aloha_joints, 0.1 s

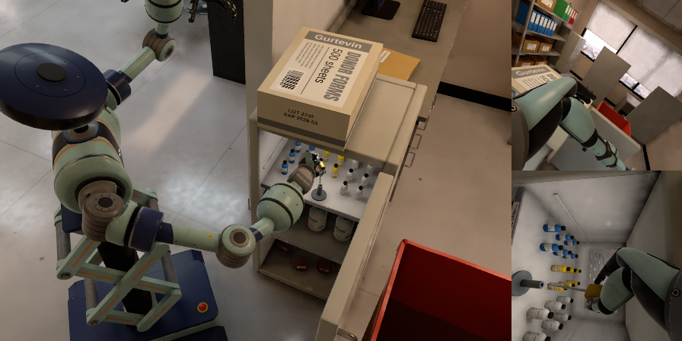R joints 73 28 -80 68 103 -21 -91, 760 -57 891, 80 14 -59, -7 99 13, 15, tips 15 26 124, 15 68 125, 6 43 69, -10 41 61. L joints 96 39 -23 97 -85 86 -95, 463 136 1420, -7 -92 -38, -100 8 -1, 96, tips 15 12 123, 21 -106 124, 4 -106 125, -13 -107 122. Torso joints 343. Camera 208 -994 2038, 21 64 -74, 95 -32 -1
[1.670, 0.675, -0.408, 1.700, -1.491, 1.504, -1.658, 1.00, 0.015, 0.012, 0.123, 0.021, -0.106, 0.124, 0.004, -0.106, 0.125, -0.013, -0.107, 0.122, 1.267, 0.489, -1.396, 1.190, 1.795, -0.360, -1.585, 0.15, 0.015, 0.026, 0.124, 0.015, 0.068, 0.125, 0.006, 0.043, 0.069, -0.010, 0.041, 0.061, 0.343]

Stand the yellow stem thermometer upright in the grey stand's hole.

[1.671, 0.675, -0.408, 1.700, -1.491, 1.504, -1.657, 1.00, 0.015, 0.012, 0.123, 0.021, -0.106, 0.124, 0.004, -0.106, 0.125, -0.013, -0.107, 0.122, 1.258, 0.486, -1.385, 1.182, 1.802, -0.364, -1.604, 0.00, 0.014, 0.029, 0.124, 0.015, 0.065, 0.124, 0.006, 0.043, 0.069, -0.010, 0.041, 0.060, 0.343]
